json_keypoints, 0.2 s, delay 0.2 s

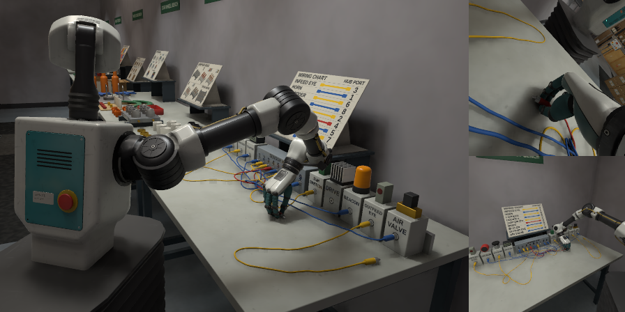R 421 -420 15, 0 1 -100, -78 63 0, 11, tips 15 32 124, 24 58 126, 7 58 125, -10 40 65, -22 39 59. Base. Camera -640 -514 522, 93 21 -29, 23 -97 3
{"arm": {"points": [420.7, -421.0, 134.9, 432.8, -429.9, 14.9, 408.9, -410.4, 15.0], "thumb": [14.7, 31.8, 124.4], "index": [24.1, 57.7, 125.8], "middle": [6.5, 57.6, 125.4], "ring": [-10.0, 40.4, 65.4], "little": [-21.7, 38.7, 59.3]}, "base": [0.0, 0.0, 0.000]}

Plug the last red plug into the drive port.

{"arm": {"points": [421.5, -421.1, 143.1, 429.6, -426.6, 23.1, 414.1, -414.0, 23.1], "thumb": [17.9, 55.2, 116.6], "index": [22.1, 47.7, 121.9], "middle": [5.5, 47.8, 120.4], "ring": [-9.9, 40.4, 60.2], "little": [-20.4, 39.6, 56.0]}, "base": [0.1, 0.0, 0.000]}
